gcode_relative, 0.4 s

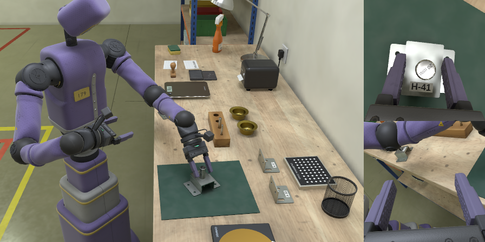R 357 -68 1108, -3 98 -17, 95 -3 -31, 68. L 570 79 963, 65 -22 -72, -32 -95 0, 41. Camera 1109 -645 1699, -56 64 -52, 75 66 1

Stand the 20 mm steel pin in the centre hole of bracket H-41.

T2 G91 G1 X-3.5 Y1.0 Z10.7 A0.0 B0.0 C0.0 S42.1
